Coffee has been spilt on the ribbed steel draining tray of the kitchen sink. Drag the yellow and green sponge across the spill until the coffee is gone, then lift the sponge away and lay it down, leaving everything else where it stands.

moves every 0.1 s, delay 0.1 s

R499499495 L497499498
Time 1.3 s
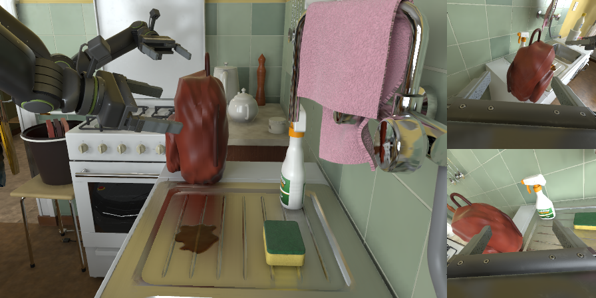C519 R473534407580529552541537417110e409472320 L462520520561530427425494434110e364529524

R503504492499502500500
R508506492499504501500
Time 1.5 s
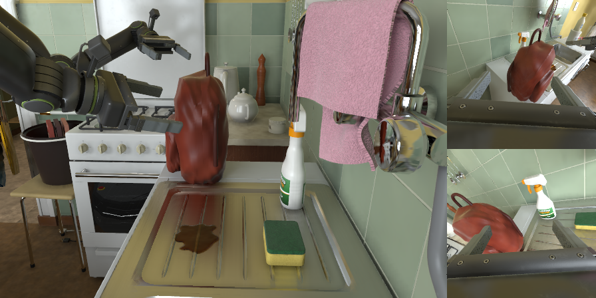C519 R474535407580530552541536416110e410472320 L462520520561530427425494435110e364529524

R512511488497505504500
R514517482493505507500
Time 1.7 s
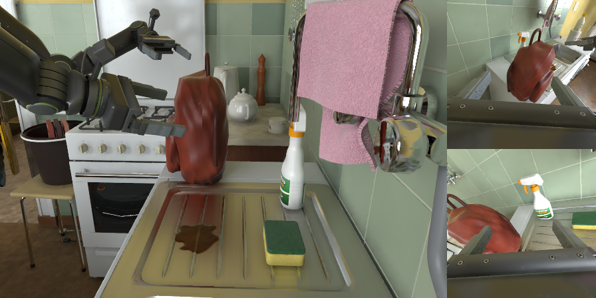C519 R476536406581531549537536415110e408475320 L462520519561530427425494435110e364529524

R517520477490505510500
R519520475489505512500 L497500498
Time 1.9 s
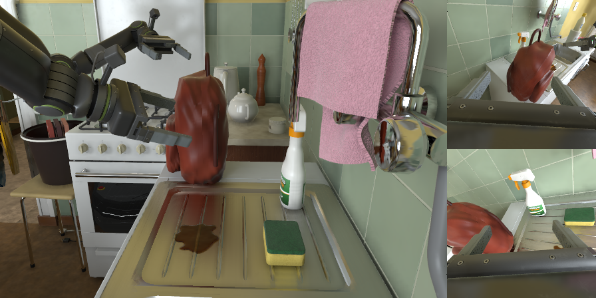C519 R480541403581539544532533411110e411475321 L462520519561530427425494435110e364529524

R521520475489506513500
R521520475489507513500
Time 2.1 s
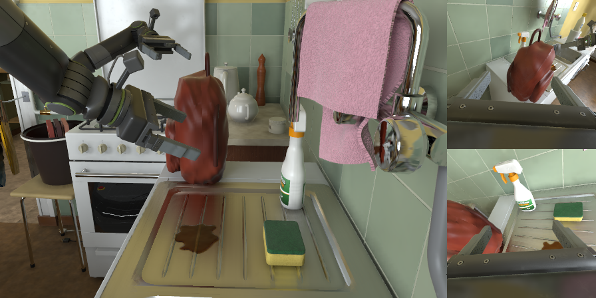C519 R485546398578550537526529408110e417470323 L462520520561530427425494435110e364529524

R520519473489507513500
R520519472491507514500
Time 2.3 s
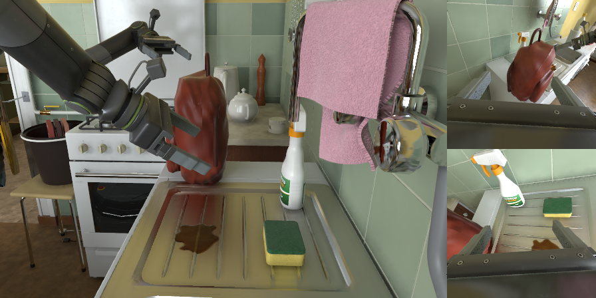C519 R490552395574560529518524405110e421470325 L462520520561530427425494435110e364529524

R521520473493508513500
R521521474494507511500
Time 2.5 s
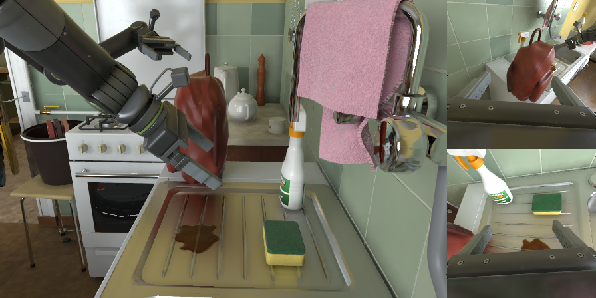C519 R496558390569569522512518402110e424471326 L462520520561530427425494435110e364529524

R519522477493506511500
R517523481493507511500
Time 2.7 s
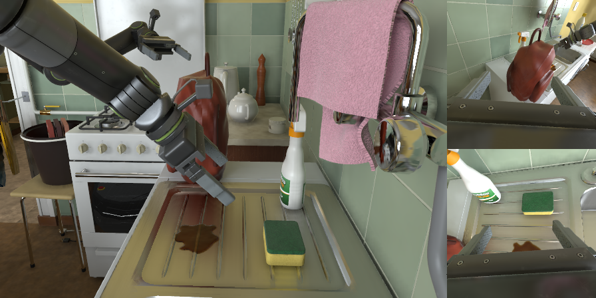C519 R501563385563576515507514401110e424478326 L462520519561530427425494435110e364529524

R512523486492506512500 L497498498
R508521490493504512500
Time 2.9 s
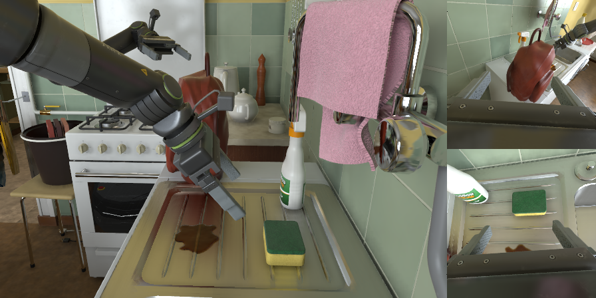C519 R506568382557582508500510400110e424486328 L462520519561530427425494435110e364529524

R505516494494503510500
R502511496495503508500
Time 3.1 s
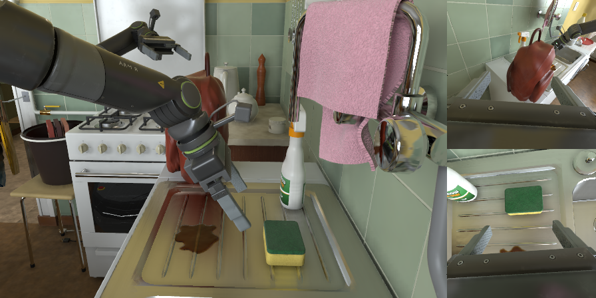C519 R508573381549587503498505400110e425494331 L462520519561530427425494435110e364529524

R500506497497502505500
R499501496498501501500
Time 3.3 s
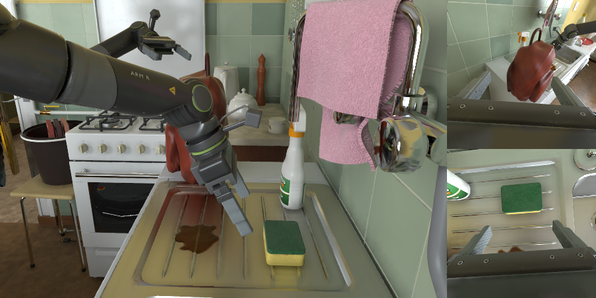C519 R509575381544590499496502400110e426499334 L462520520561530427425493435110e364529524

hold
hold
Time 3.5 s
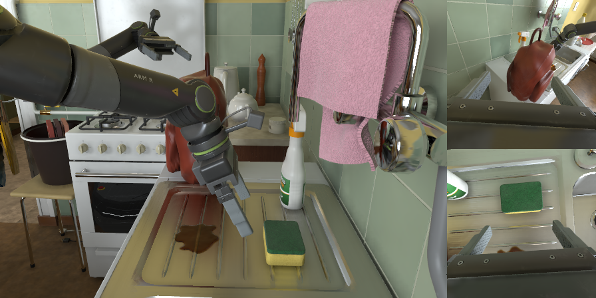C519 R509576381543590498495500400110e426501335 L462520520561530427425493435110e364529524

hold
R499499497
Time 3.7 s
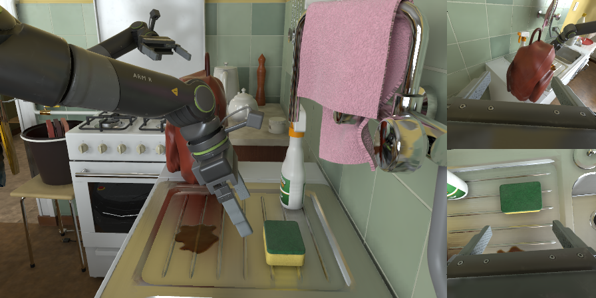C519 R509576380543590498495500400110e426501335 L462520519561530427425493435110e364529524

R499500497
R502503497
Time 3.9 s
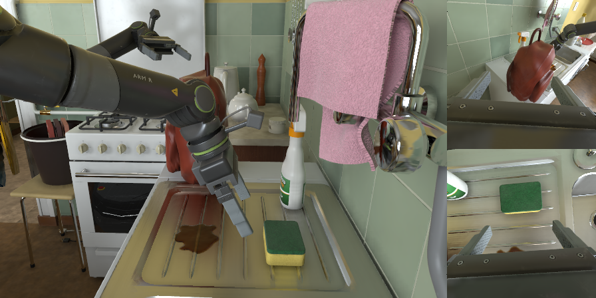C519 R509576381543590498495500400110e426501335 L462520519561530427425494435110e364529524

R506507497
R512514498
